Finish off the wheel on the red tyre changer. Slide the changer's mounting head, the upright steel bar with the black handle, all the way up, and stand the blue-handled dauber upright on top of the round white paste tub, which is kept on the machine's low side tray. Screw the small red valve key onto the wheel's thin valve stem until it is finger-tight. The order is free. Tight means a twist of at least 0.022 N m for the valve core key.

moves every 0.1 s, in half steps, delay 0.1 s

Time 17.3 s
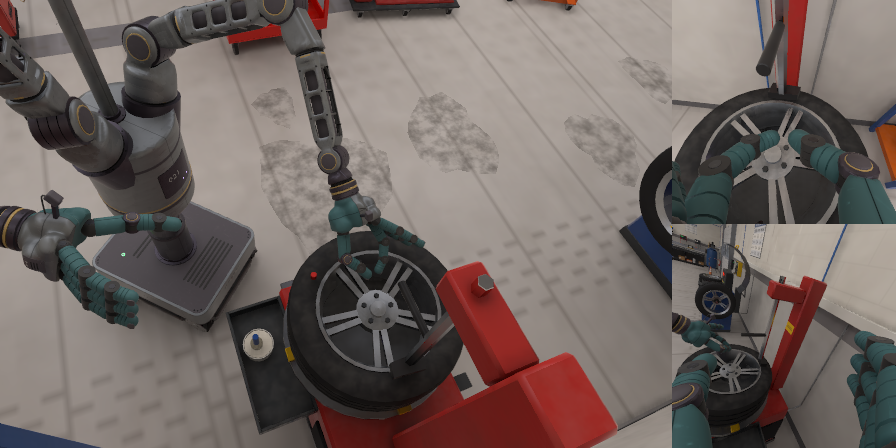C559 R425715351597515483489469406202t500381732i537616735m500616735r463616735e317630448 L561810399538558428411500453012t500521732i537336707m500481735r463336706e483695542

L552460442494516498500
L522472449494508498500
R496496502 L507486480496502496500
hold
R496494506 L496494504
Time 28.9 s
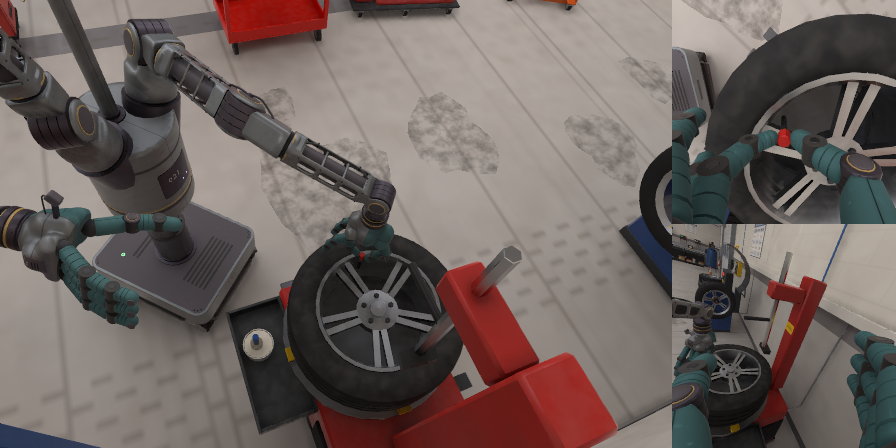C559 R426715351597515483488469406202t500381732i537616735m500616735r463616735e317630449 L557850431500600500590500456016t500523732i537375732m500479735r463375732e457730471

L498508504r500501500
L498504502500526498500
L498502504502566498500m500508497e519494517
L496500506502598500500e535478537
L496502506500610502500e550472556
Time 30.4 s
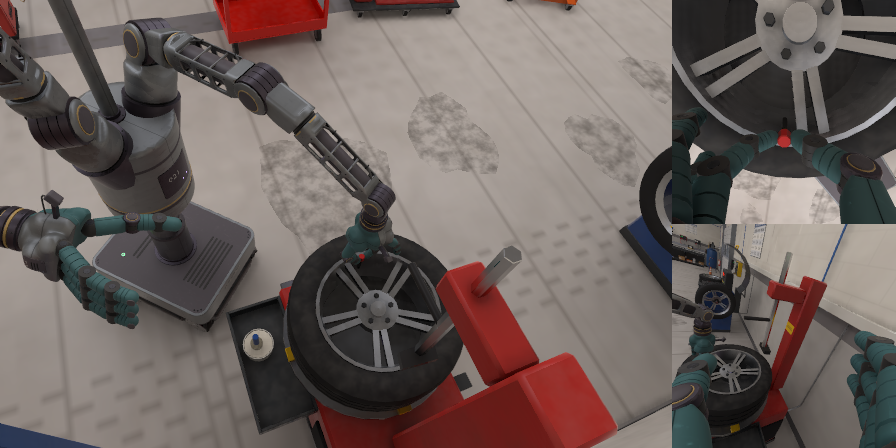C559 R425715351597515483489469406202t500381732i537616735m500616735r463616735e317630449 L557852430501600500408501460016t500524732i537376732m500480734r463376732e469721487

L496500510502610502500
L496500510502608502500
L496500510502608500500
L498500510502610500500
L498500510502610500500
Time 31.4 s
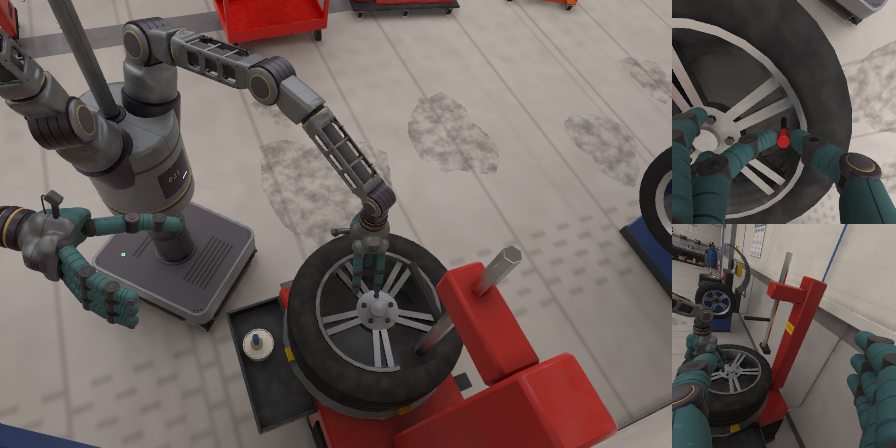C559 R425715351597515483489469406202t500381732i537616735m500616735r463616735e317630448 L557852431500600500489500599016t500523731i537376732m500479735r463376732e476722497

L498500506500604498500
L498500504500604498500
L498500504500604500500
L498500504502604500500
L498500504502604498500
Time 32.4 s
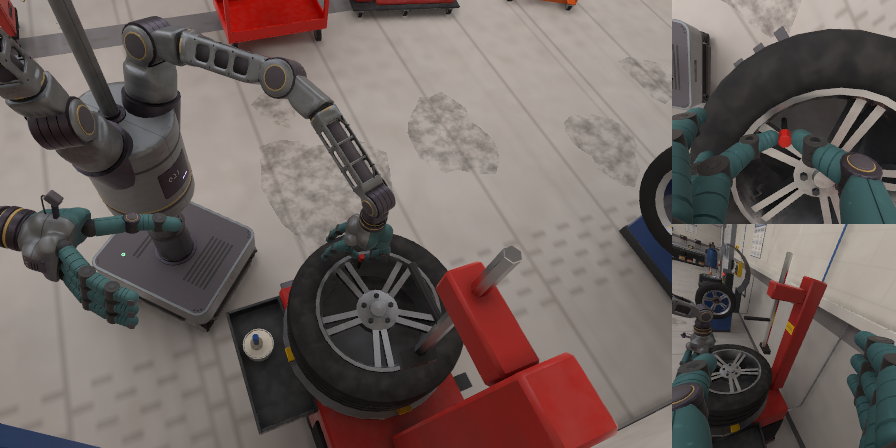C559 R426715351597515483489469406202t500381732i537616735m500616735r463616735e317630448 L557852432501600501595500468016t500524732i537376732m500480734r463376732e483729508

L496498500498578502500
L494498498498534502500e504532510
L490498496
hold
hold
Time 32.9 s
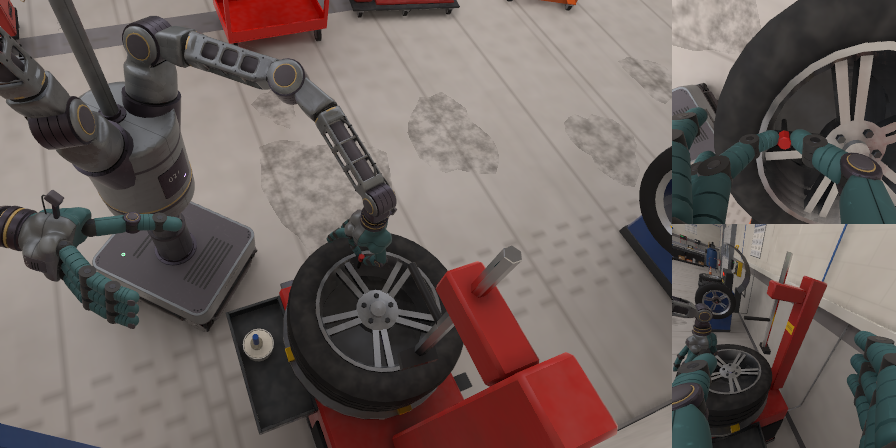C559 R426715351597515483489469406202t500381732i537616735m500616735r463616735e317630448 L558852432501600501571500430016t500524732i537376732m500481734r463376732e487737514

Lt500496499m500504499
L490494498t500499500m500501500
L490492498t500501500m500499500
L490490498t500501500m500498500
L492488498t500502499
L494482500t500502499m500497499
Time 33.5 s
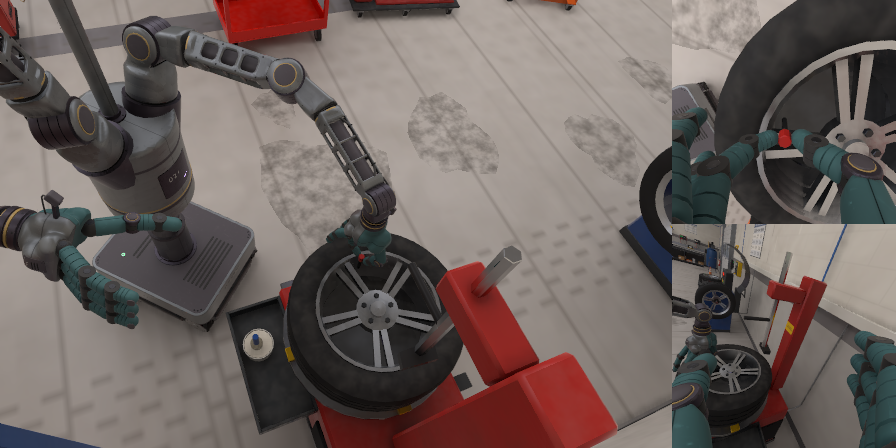C559 R425715351597515483488469406202t500381732i537616735m500616735r463616735e317630448 L557852432500600501572500430020t500527733i537376732m500479735r463376732e487737515

L498470502t500507499i500487493m500492500r500487494
L498454506t500512500i500478488m500487500r500475486
R498496504 L490426510t500516500i500478488m500483501r500470482
L479406519t500518500i500479486m500482500r500477484
L457404533i500482487m500486500r500484488
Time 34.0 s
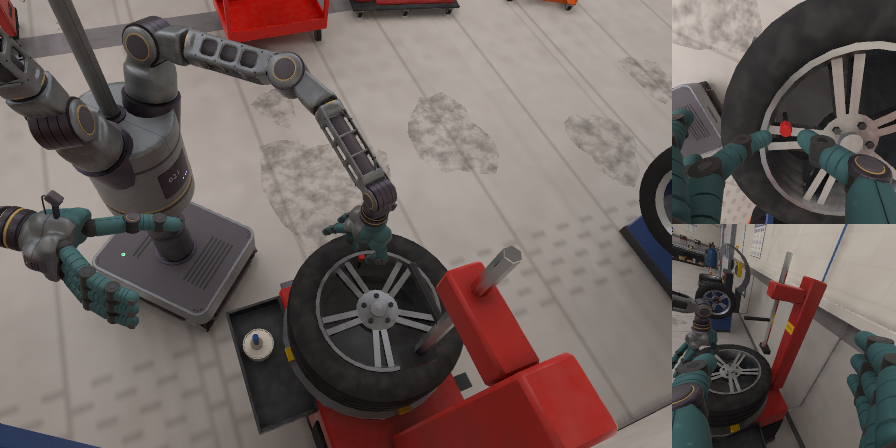C559 R426715351597515483489469406202t500381732i537616735m500616735r463616735e317630448 L556843432500600501571500430043t500537732i537357722m500467734r463354721e487731517

L437414546i500484488m500491500r500490492e504422574
L430422554i500490492
R500496504 L434428552r500497497
L457452533
L482480515i500499499r500499499
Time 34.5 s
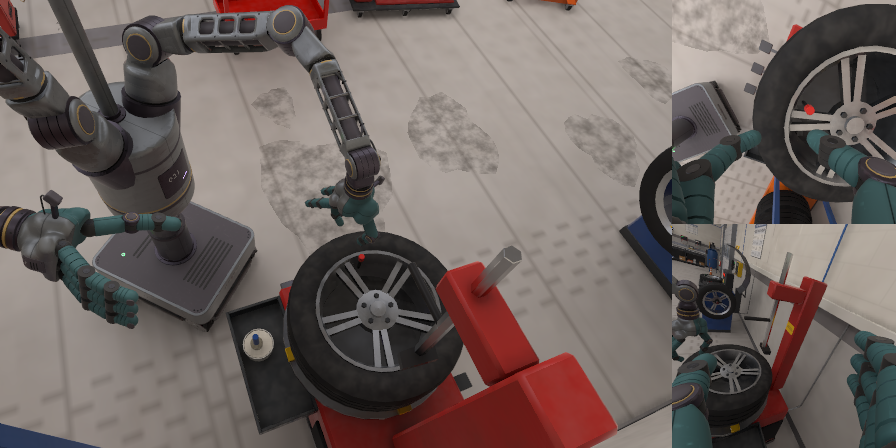C559 R425715351597515483489469406202t500381732i537616735m500616735r463616735e317630448 L543822441503600499571497430069t500550732i537337708m500453735r463337708e487707536

R500498502
hold
hold
L496494504
hold
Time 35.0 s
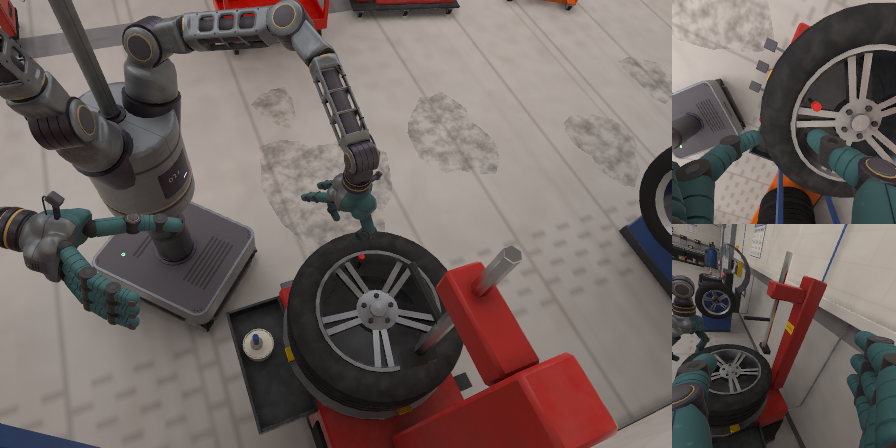C559 R426715351597515483489469406202t500381732i537616735m500616735r463616735e317630448 L541820443500600500571500430070t500550732i537336707m500452735r463336706e487706537

hold
hold
hold
hold
hold
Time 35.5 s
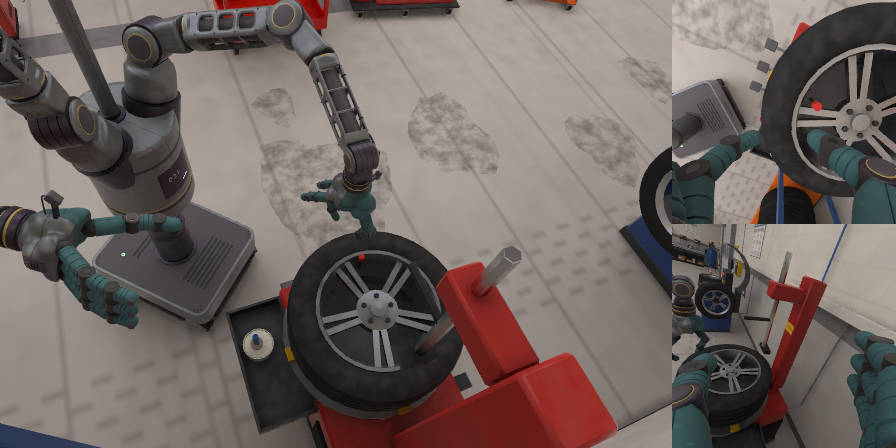C559 R425715351597515483488469406202t500381732i537616735m500616735r463616735e317630448 L541820443500600501571500430070t500550732i537336707m500452735r463336706e487706537

hold
hold
hold
hold
hold
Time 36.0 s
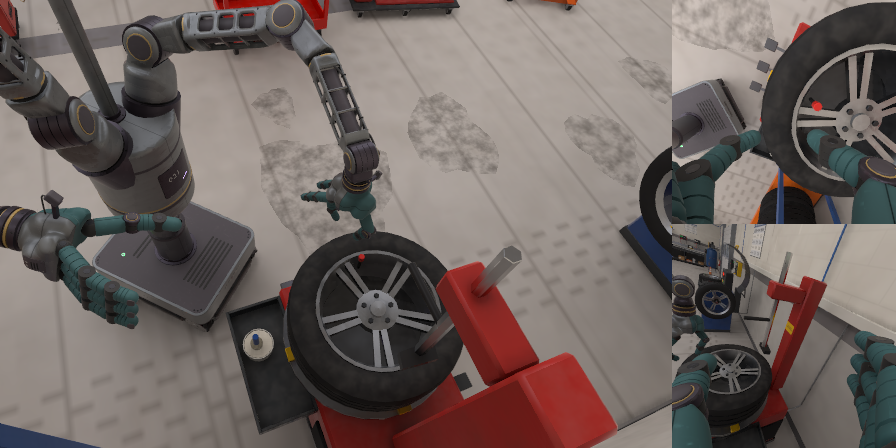C559 R425715351597515483488469406202t500381732i537616735m500616735r463616735e317630448 L541820443500600501571500430070t500550732i537336707m500452735r463336706e487706537

done
